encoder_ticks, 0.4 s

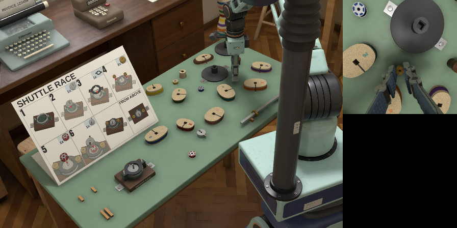R joints 15 56 12 80 -14 46 -68, 613 -71 32, 0 0 -100, 94 -34 0, 17. Torso joints 406. Base. Camera -658 535 1042, 74 -19 -65, -33 -94 -10
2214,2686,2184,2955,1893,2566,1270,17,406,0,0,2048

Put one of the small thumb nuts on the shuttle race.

2219,2584,2241,3041,1861,2594,1155,12,406,0,0,2048
